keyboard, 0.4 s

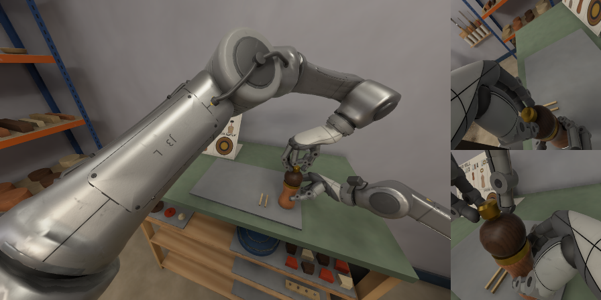R 229 391 385, -81 58 10, 13 0 99, 37, tips 14 24 134, 26 77 135, 8 77 135, -11 46 60. L 226 282 387, -1 100 1, 99 1 -13, 24, tips 15 -30 135, 26 -69 136, 7 -71 136, -10 -44 71. Base. Head 17 30. Camera 461, 0 50 87, 100 0 0

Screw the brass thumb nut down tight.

R> x15 L> s1 e14 x22 thumb 1 -8 -2 index -1 3 -2 middle 0 3 -2 ring 0 0 -3
